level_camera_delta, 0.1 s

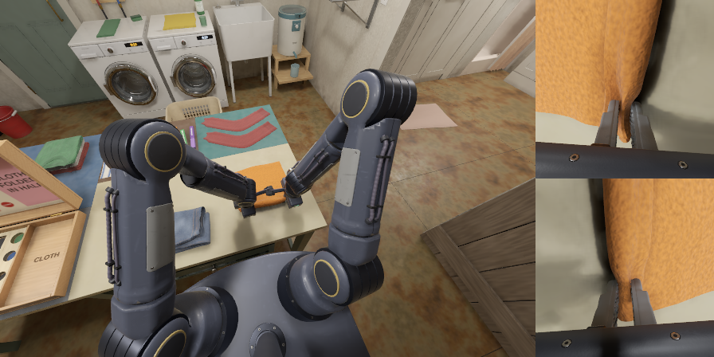R 81 715 387, -8 96 25, -27 -26 93, 14. L -86 714 349, -8 96 26, 27 27 -93, 12. Base. Head -16 56. Camera 1556, 0 83 56, 100 0 0

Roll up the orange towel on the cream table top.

R501500499494500497496 L501500494494500498497 B500500500
